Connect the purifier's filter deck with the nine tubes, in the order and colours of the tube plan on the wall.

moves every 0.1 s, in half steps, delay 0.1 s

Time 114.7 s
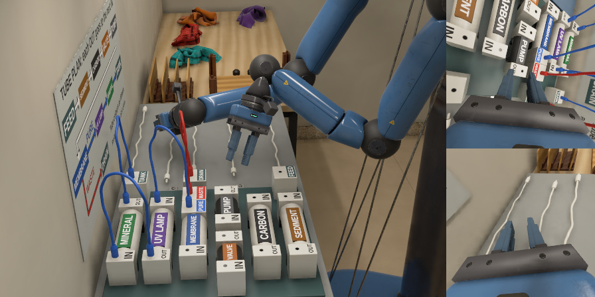C529 R450698652454551573586505551029e551655635 L505677554468583455408461492029e590664555

B520484481
B525480476
B528478473
B530477471
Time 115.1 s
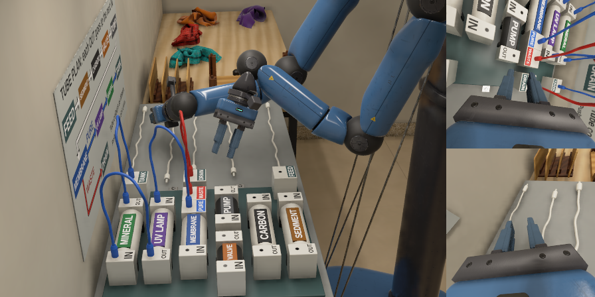C529 R444698666458551575589505546029e544655644 L494677565466583457408461497029e579664562

B528478472
B525480475
B521483479
B516487484
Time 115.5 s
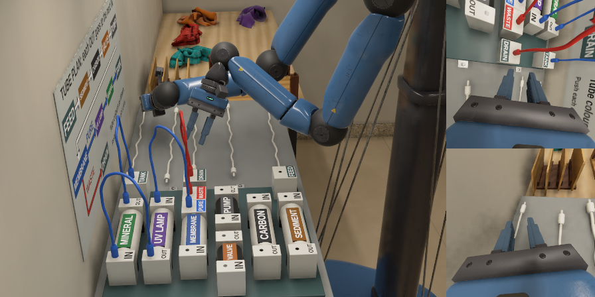C529 R435699692466551579593505537029e532655661 L475677587462583460408461506029e558664576

B510492490
hold
L505498495502500501500
hold
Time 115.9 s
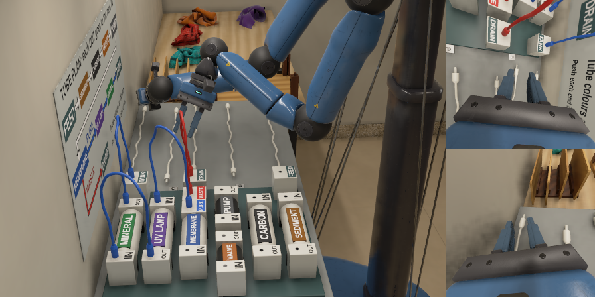C529 R433699700468551580594505535029e530655665 L470677594461583460408461508029e555664579

L503498497
hold
R497504503
hold
